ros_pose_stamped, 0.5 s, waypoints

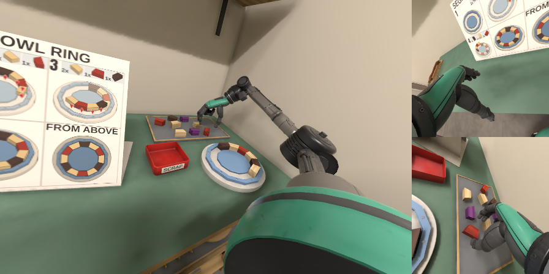R 511 -579 67, -1 1 -100, 81 59 0, 56, tips 15 11 124, 24 82 125, 6 82 125, -10 40 66, -22 39 60. L 433 148 124, 1 0 -100, -100 0 -1, 96, tips 15 12 123, 21 -106 124, 4 -106 125, -13 -107 122, -28 -104 102. Base. Head -52 18. Camera 199 -74 314, 45 -75 -48, -75 -61 25
right_pose: {position: {x: 0.5112, y: -0.5788, z: 0.0668}, orientation: {x: -0.455, y: -0.890, z: -0.001, w: 0.004}}
right_gripper: {position: 0.0557}
right_thumb: {thumb_x: 0.0152, thumb_y: 0.0114, thumb_z: 0.1240}
right_index: {index_x: 0.0236, index_y: 0.0820, index_z: 0.1253}
right_middle: {middle_x: 0.0063, middle_y: 0.0822, middle_z: 0.1254}
right_ring: {ring_x: -0.0100, ring_y: 0.0402, ring_z: 0.0661}
right_little: {little_x: -0.0216, little_y: 0.0389, little_z: 0.0595}
left_pose: {position: {x: 0.4327, y: 0.1482, z: 0.1241}, orientation: {x: -0.708, y: 0.706, z: -0.002, w: 0.002}}
left_gripper: {position: 0.0960}
left_thumb: {thumb_x: 0.0151, thumb_y: 0.0120, thumb_z: 0.1231}
left_index: {index_x: 0.0211, index_y: -0.1057, index_z: 0.1242}
left_middle: {middle_x: 0.0040, middle_y: -0.1062, middle_z: 0.1253}
left_ring: {ring_x: -0.0125, ring_y: -0.1069, ring_z: 0.1215}
left_little: {little_x: -0.0281, little_y: -0.1044, little_z: 0.1022}
base: {forward: 0.0000, left: 0.0000, turn_left: 0.000}
head: {pan: -0.913, tilt: 0.316}

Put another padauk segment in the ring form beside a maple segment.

right_pose: {position: {x: 0.5093, y: -0.5799, z: 0.0501}, orientation: {x: -0.456, y: -0.890, z: -0.004, w: 0.001}}
right_gripper: {position: 0.0335}
right_thumb: {thumb_x: 0.0152, thumb_y: 0.0238, thumb_z: 0.1240}
right_index: {index_x: 0.0236, index_y: 0.0700, index_z: 0.1253}
right_middle: {middle_x: 0.0063, middle_y: 0.0702, middle_z: 0.1254}
right_ring: {ring_x: -0.0100, ring_y: 0.0401, ring_z: 0.0657}
right_little: {little_x: -0.0212, little_y: 0.0393, little_z: 0.0591}
left_pose: {position: {x: 0.4329, y: 0.1482, z: 0.1239}, orientation: {x: -0.707, y: 0.707, z: -0.001, w: 0.000}}
base: {forward: 0.0000, left: -0.0001, turn_left: 0.000}
